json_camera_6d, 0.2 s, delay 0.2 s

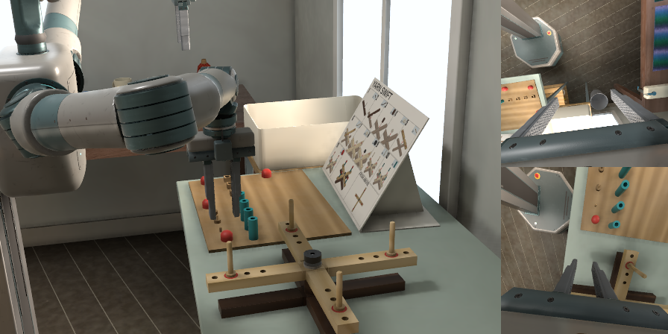R -53 89 1325, 4 94 34, 98 -10 17, 36. L -206 -384 2021, 4 94 34, -19 -33 92, 128. Base. Camera 673, -4 -94 -34
{"right": {"position": [-0.053, 0.089, 1.325], "rotation": [-0.193, -0.323, 0.927, 0.980, -0.101, 0.168], "gripper": 0.036}, "left": {"position": [-0.206, -0.384, 2.021], "rotation": [-0.982, 0.099, -0.161, -0.185, -0.332, 0.925], "gripper": 0.128}, "base": [0.000, 0.000, 0.000]}

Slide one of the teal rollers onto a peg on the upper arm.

{"right": {"position": [-0.013, 0.069, 1.425], "rotation": [-0.194, -0.330, 0.924, 0.980, -0.103, 0.168], "gripper": 0.036}, "left": {"position": [-0.206, -0.384, 2.021], "rotation": [-0.982, 0.100, -0.160, -0.185, -0.331, 0.925], "gripper": 0.128}, "base": [0.000, 0.000, 0.000]}
